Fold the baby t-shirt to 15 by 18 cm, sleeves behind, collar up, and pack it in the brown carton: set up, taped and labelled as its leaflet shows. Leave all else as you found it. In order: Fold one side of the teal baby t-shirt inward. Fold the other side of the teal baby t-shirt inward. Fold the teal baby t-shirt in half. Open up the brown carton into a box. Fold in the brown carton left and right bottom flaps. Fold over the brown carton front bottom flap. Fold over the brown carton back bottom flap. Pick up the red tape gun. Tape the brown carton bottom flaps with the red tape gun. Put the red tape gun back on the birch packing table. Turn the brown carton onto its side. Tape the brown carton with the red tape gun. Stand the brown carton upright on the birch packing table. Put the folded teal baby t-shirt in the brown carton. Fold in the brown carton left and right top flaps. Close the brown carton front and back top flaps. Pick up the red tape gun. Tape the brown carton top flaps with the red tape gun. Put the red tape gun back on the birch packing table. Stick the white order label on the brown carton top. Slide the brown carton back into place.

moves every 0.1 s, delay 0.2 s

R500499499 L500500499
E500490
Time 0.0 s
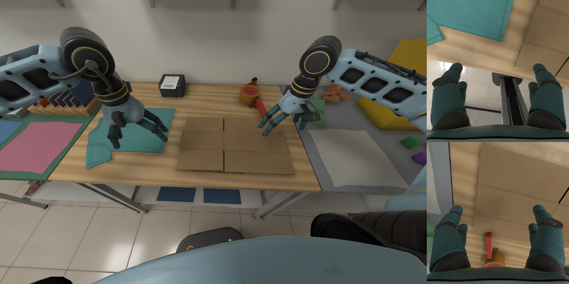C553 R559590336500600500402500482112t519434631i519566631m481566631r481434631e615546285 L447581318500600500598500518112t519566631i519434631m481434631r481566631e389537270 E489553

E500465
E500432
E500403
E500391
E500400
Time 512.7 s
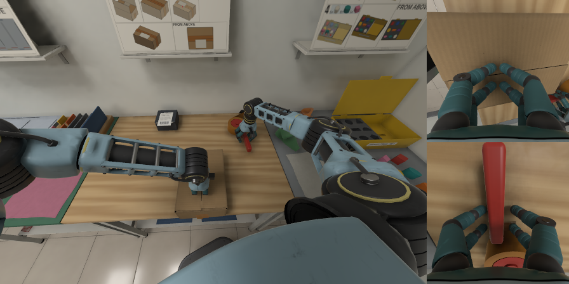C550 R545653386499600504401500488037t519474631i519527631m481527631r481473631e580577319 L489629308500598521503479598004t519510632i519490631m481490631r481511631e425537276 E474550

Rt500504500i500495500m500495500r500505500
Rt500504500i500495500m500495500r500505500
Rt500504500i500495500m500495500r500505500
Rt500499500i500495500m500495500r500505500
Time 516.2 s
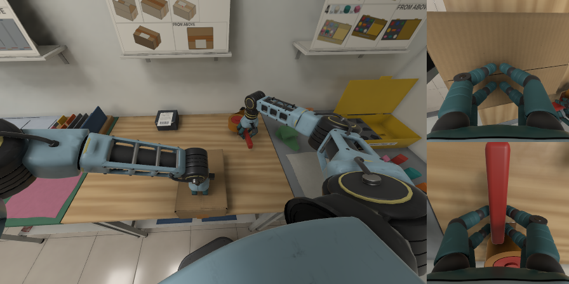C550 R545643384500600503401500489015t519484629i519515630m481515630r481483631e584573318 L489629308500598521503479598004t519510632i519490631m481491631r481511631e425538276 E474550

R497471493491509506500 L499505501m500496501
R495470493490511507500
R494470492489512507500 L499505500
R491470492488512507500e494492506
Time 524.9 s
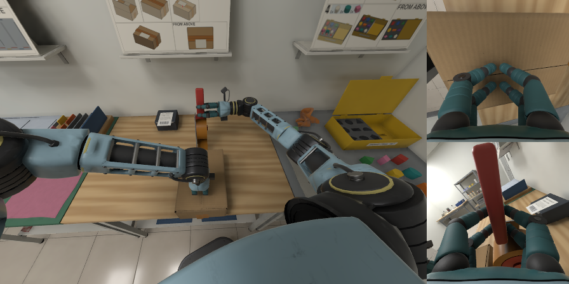C550 R485600381400504494497551586015t517483630i519514630m481520631r481488630e573589314 L489629308500598520502480598004t519510632i519490631m481490631r481511631e426538276 E474550

R500489497496500500500t502524489i499465477m499458474r498530481
R500489497i498465477m499458474r498530481
R500490498i498465477m498458474r498530481
R499491498i498465477m498458473r498530481
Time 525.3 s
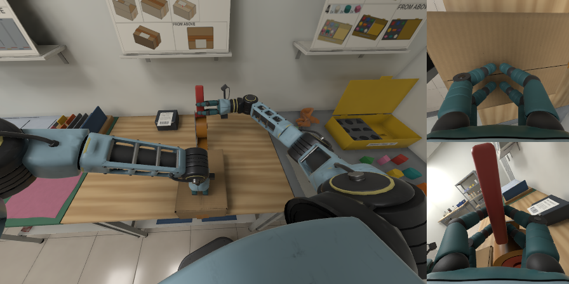C550 R486597381400503494497552585015t517483630i519514630m481520631r481488630e573588315 L489629308500598520502480598005t519510632i519490631m481490631r481511631e426538276 E474550

R499492498i498465477m498458474r498530482
R499493498i498465477m498458474r498530482
Ri498465477m498458474r498530482
Ri498465477m498458473r498530481
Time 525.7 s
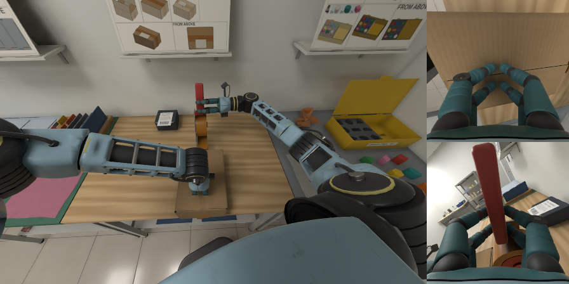C550 R485595381400503494497552585015t517483630i519514630m481520631r481488630e574587315 L489629308500598520502480598005t519510632i519490631m481490631r481511631e425538276 E474550

Ri498465477m498458473r498530481
Ri498465477m498458473r498530481
Ri498465477m498458473r498530481
Ri498465477m498458473r498530482
R500497497i498465477m498458473r498530482
R500495496i498465477m498458473r498530482
R500493496498500500500i498465477m498458473r498529482
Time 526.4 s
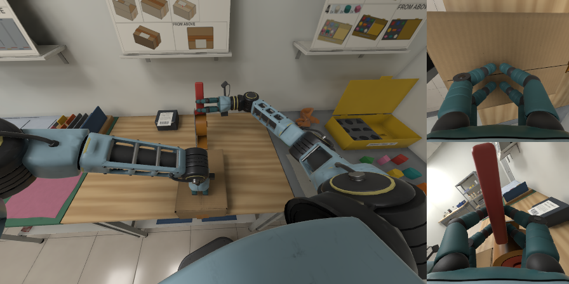C550 R485594381400503494497552585015t517483630i519514630m481520631r481488630e574587315 L489629308500598520502480598005t519510632i519490631m481490631r481511631e425538276 E474550

R500491495i498465477m498458473r498529482
R500490493500500500500t502524489i498465477m498458473r498529482
R500489491502500500500i498465477m498458473r497529482
R500489489504500500500i498465477m498458473r497529482
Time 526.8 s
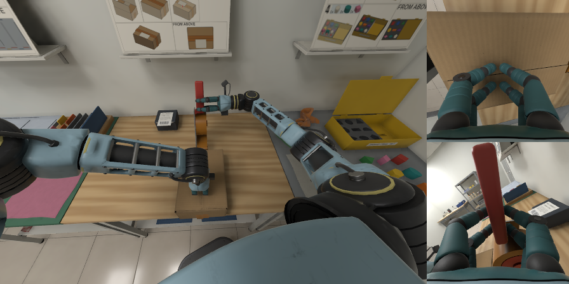C550 R486592381400503494497552586015t517483630i519514630m481520631r481488630e575587315 L489629308500598520502480598005t519510632i519490631m481490631r481511631e425538276 E474550

R500488488506500500500i498465477m498458473r497529482
R500488487507500500500i497465477m498458473r497529482
R501489486508500500500i497465477m498458473r497530482
R500490484509500500500i497465477m498459473r497530482
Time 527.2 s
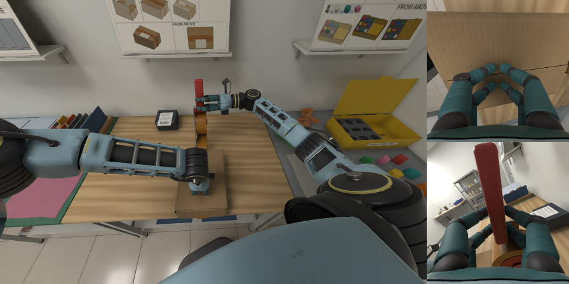C550 R486589378400504495497545589015t518483630i519514630m481519631r481488630e578587314 L489629308500598521502479598005t519510632i519490631m481490631r481511631e425538276 E474550

R501491483510500500500i497465476m498459473r497531481
R501491482511500501500i497465476m498459472r497532480
R501491482512500501500i497465476m498459472r497532480 Lm500492504
R501491482513501501500i497465476m497459472r497532480
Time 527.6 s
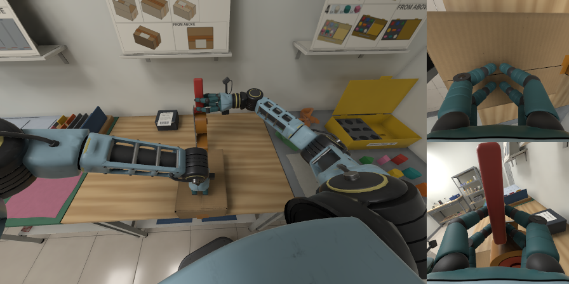C550 R486586374400504496498534594015t518483630i519514630m481518631r481486630e582586312 L489629308500598521502479598004t519510632i519490631m481490631r481511631e425538276 E474550

R500492481515501501500i497465476m497460472r497532480
R501493481516501500500i497465476m497460472r497533480e514498491
R501494480515500500500i497465476m497460472r497534479e513497491 Lm500492503
R501494480513500500500i497465476m497461473r497534479e513497491
